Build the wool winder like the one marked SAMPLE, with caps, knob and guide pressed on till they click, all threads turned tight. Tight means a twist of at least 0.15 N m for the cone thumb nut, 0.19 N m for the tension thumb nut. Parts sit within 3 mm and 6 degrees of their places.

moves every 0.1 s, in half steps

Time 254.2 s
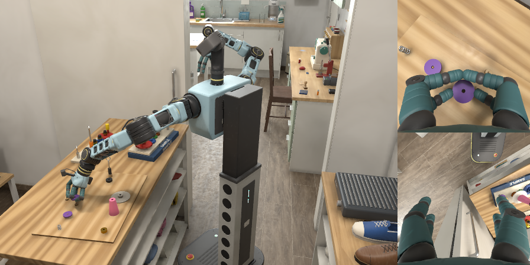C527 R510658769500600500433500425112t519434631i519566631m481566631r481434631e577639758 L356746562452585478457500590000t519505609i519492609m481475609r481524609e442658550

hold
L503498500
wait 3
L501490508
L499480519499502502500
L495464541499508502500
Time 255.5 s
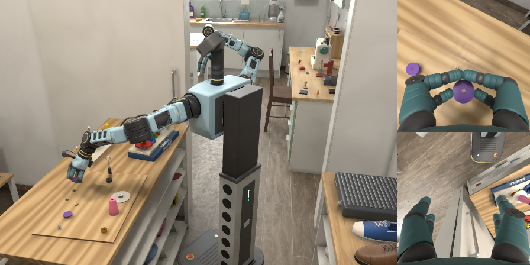C527 R510658769500600500433500425112t519434631i519566631m481566631r481434631e577639758 L352734584450585484470501596000t519505609i519492609m481475609r481524609e439658552

L476470634500526500500
L477472635500526500500
L477474635502526501500
L477474635502526501500
L477474635502526501500
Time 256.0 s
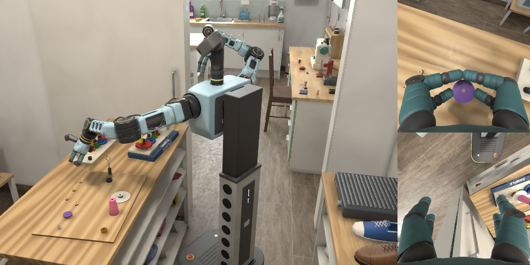C527 R510658769500600500433500425112t519434631i519566631m481566631r481434631e577639758 L346729612448585493488501599000t519505609i519492609m481475609r481524609e427663561

L477474635502526501500
L476474637502526501500
L477476635502526501500e445514581
L479484633500524500500e450508585
L481492627499524502500e456506587
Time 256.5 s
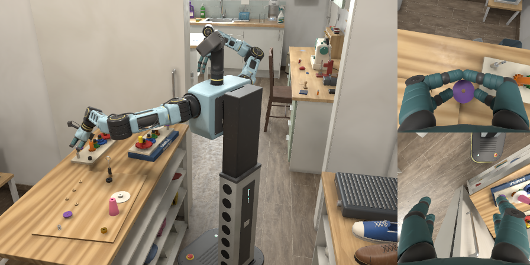C527 R510658769500600500433500425112t519434631i519566631m481566631r481434631e577639758 L341725641448585503507500600000t519505609i519492609m481475609r481524609e416666576

L483504614500522503500e464510583
L486514597502518501500e474512573
L491518570502514501500e480516560
L494514545502510501500
L498508523
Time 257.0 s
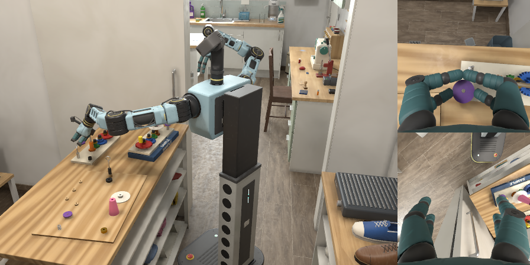C527 R510658769500600500433500425112t519434631i519566631m481566631r481434631e577639758 L338727658448585509518500598000t519505609i519492609m481475609r481524609e410669590

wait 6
L501500498
hold
hold
hold
hold
hold
L502498497
hold
